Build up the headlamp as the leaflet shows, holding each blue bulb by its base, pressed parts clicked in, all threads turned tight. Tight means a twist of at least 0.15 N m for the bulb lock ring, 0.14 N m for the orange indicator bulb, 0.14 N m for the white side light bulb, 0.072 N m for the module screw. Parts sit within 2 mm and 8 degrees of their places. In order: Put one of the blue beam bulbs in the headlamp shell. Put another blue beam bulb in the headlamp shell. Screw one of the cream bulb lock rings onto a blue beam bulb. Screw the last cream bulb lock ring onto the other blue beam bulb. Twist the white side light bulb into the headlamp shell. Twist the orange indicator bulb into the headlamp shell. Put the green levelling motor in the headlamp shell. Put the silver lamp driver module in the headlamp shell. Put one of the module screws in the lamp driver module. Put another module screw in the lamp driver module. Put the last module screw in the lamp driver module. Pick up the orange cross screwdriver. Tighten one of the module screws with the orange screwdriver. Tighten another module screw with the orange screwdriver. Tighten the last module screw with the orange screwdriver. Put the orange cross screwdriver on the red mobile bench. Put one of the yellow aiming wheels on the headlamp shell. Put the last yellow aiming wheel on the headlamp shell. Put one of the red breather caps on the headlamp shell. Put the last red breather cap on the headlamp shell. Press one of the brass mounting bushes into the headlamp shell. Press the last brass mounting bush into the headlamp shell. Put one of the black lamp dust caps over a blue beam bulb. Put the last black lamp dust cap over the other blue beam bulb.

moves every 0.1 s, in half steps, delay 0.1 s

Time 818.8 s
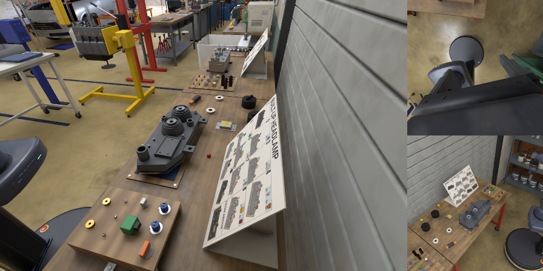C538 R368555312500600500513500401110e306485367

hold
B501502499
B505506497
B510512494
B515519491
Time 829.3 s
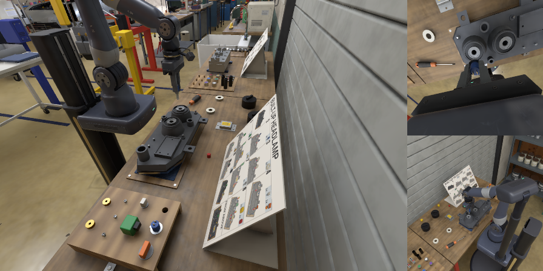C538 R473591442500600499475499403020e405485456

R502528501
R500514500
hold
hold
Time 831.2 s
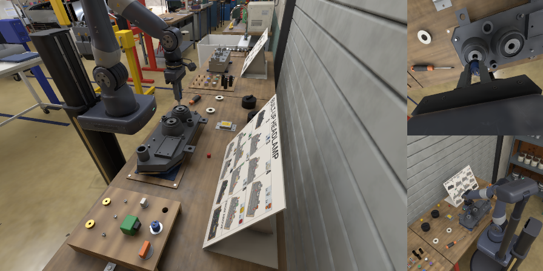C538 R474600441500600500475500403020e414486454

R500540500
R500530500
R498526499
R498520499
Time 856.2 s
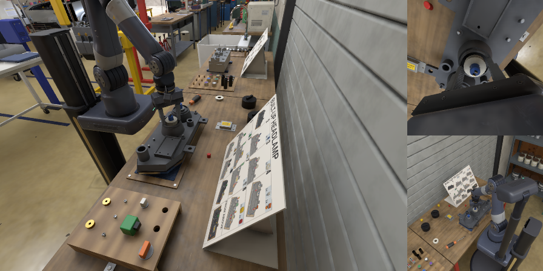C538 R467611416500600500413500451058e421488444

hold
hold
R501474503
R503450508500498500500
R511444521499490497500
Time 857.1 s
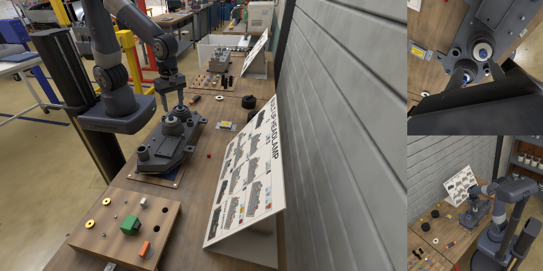C538 R473598425500600499421500439058e414486452

R556498597502458501500
R561506608500454500500
R562512610501456498500
R561516608503458499500
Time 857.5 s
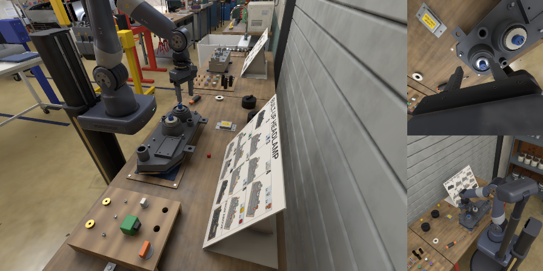C538 R485599446499600499444499417061e422487455

R562520610503458499500
R562526610503460499503
R561528608502460501500
R560528603502462501500
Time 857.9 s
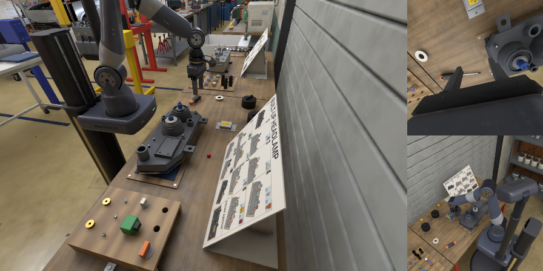C538 R498603470499600499472499404064e436492463

R562530606503462499500
R560530605503462499500
R560530605503460499500
R556528599501464498500
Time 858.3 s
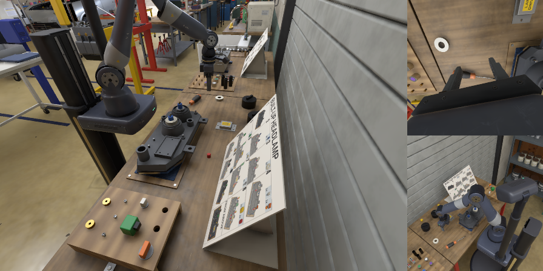C538 R512610494499600499502499400064e451501475

R552530591501468498500
R541540572503474499500
R527548545503482499500
R513548520
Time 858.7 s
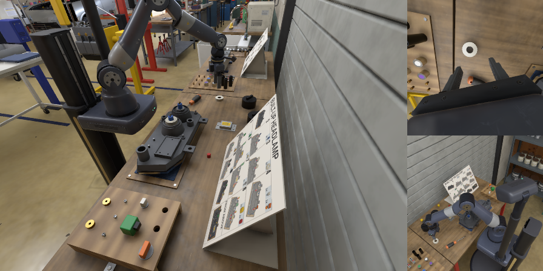C538 R522618512499600500524500403064e460512484

R504542506501498498500
R500526500
R498512499
hold
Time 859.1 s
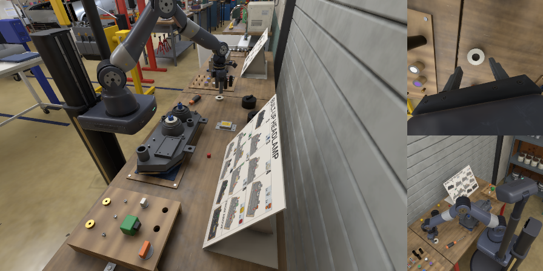C538 R523625514500600500526500404064e463515486

hold
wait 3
R497498497
hold
R499498497
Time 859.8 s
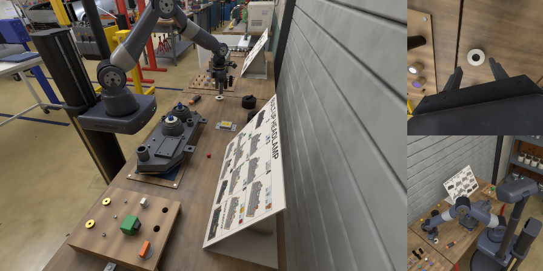C538 R523626514500600500526500403064e463515486

hold
hold
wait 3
R501512498500484500500
R503528497500468500500
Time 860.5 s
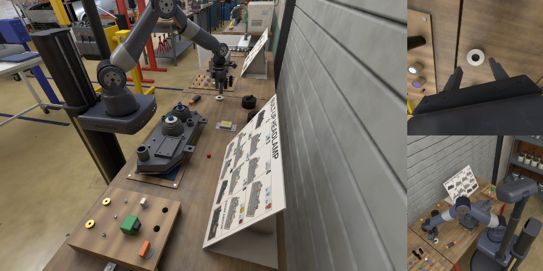C538 R523627514500600500531500405064e464516486

R503538497500464500500
R503540497500468500500
R501534498500482500500
R498526499500494500460
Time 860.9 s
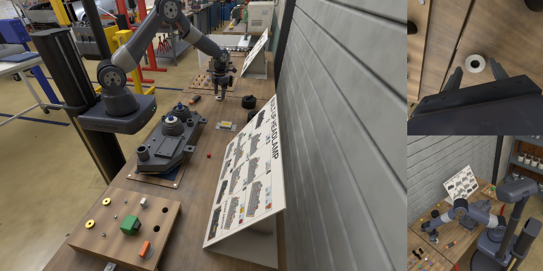C538 R524636514499600500551500414064e467521487

R496514499500498500460
R498504499501500498460
R499500497501500498460
R499500497500500500490
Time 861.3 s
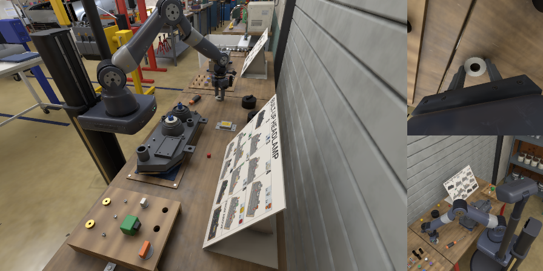C538 R524638514500600500551500414048e468522488

R498500499500500500490
R498500499500500500490
hold
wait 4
R495472496502498501500
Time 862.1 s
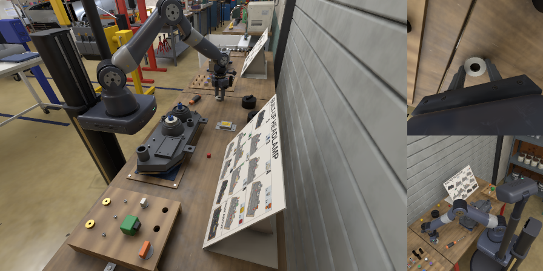C538 R524638514500600500551500414047e468522488

R491446490502494501500
R479436470500478500500
R466438450498458499500
R451442429500440500500
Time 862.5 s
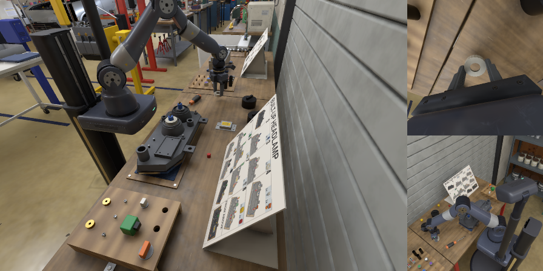C538 R520625508500600500566500425047e461512482

R437444413500426500500
R431442402500418500500
R429442401500416500500
R430446404497418501500
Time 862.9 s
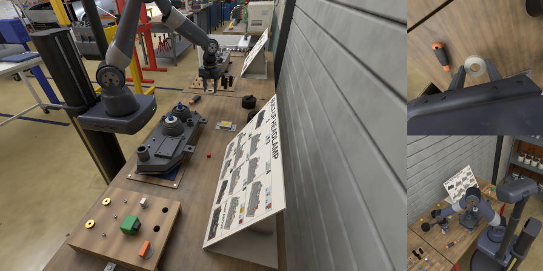C538 R506613488500600501597500475047e446498470

R431446402497418501500
R431444402499418502500
R431444402500416500500
R433444403498418499500
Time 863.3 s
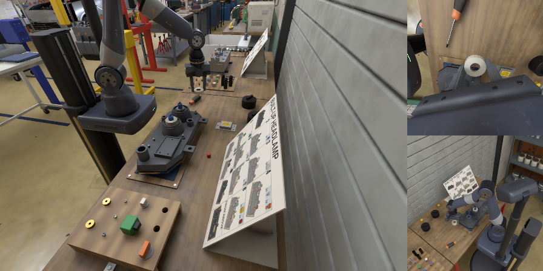C538 R491601467500600501593500537047e427488460

R433446403498420499500
R437450409497424501500
R442458417497430501500
R458482438497448501500
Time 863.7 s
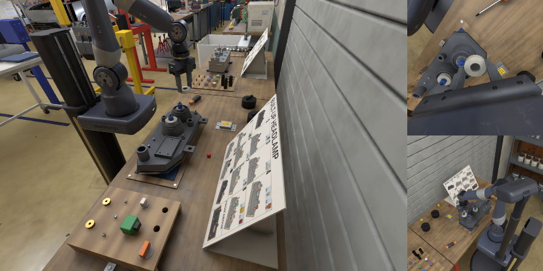C538 R477591447501600500558499582047e408485456

R471508459499464502500
R485530477499482502500
R495538490500494500500
R499528497
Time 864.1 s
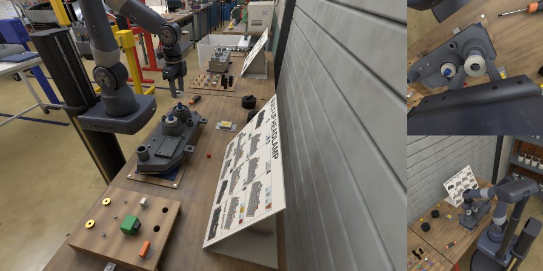C538 R474596441500600500543500590047e409485455

R500514500
hold
hold
hold
hold
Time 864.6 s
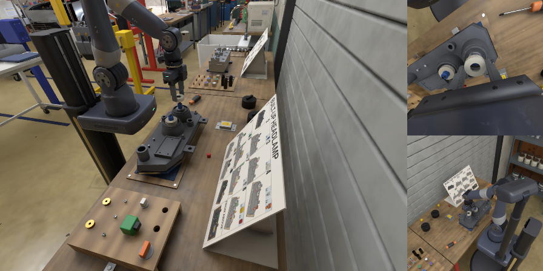C538 R474598442500600500543500590047e411485455

hold
hold
R500500500
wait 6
R499520497
R499540497
R501546498
R501540498
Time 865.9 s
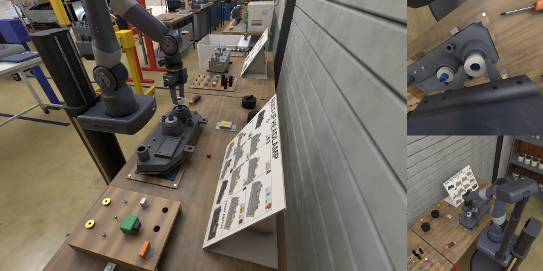C538 R474603441500600500543500590047e416486454

R498532499
R498524499
R498512499
hold
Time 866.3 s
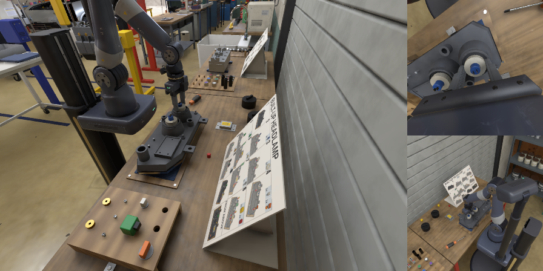C538 R474610441500600500543500590047e421487453

hold
R498504499500538500500
R498504499500578500500
R498504499500598500500
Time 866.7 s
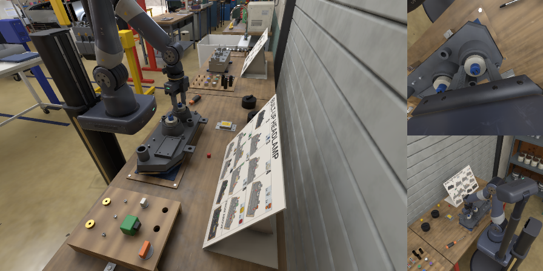C538 R474610441500600500566500575047e421487453

R498504499500612500500
R498504499500616500500
R498504499502618501500
R498504499502618501500
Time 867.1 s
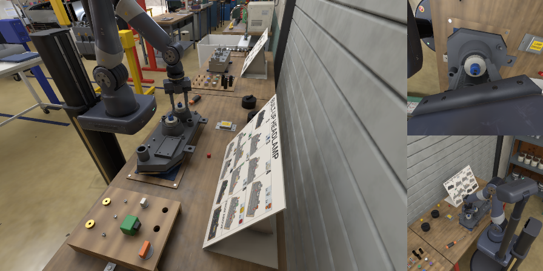C538 R474610441500600500600500499047e421487453

R498504499500614500500
R498504499499616502500
R496504499501616503500
R496504499502618501500
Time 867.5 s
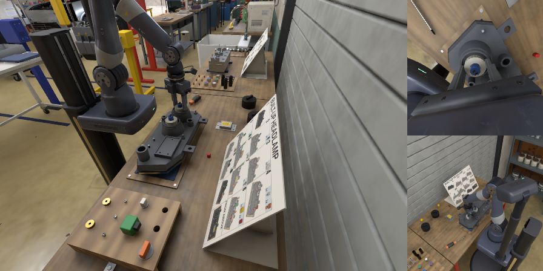C538 R474610441500600500563500422047e421487453

R496504499502614501500
R496504499502614501500
R496504499502610501500
R496504499502592501500
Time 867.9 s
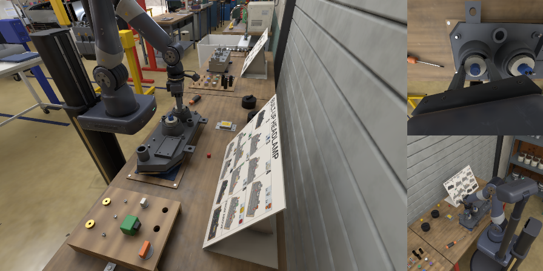C538 R474610441500600499484499401047e421487453

R496504499502572501500
R496504499502552501500
R496504500502536501500
R496504500502520501500
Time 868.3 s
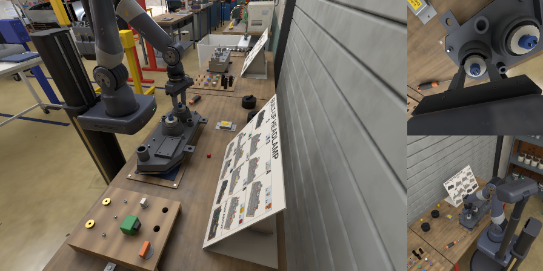C538 R474610441500600499446500416047e422487453

hold
hold
R498502499
R498500499502502501510
hold
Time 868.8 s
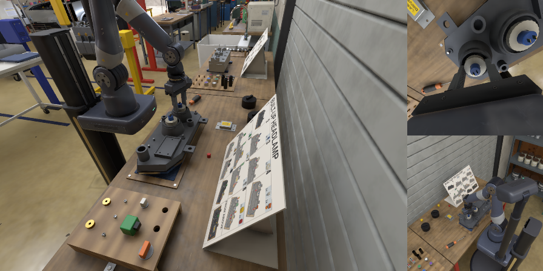C538 R474610441500600500444500417050e422487453

hold
hold
hold
hold
R501474498
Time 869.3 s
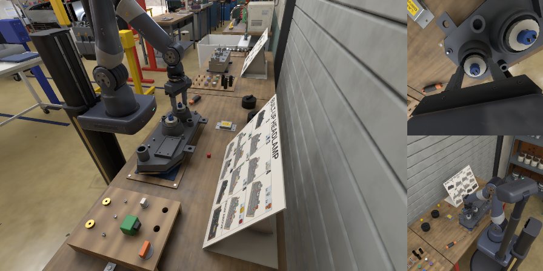C538 R474610441500600500444500417057e422487453

R500450494500502500500
R494446476500510500500
R491454458500516500496
R490470444500520500500
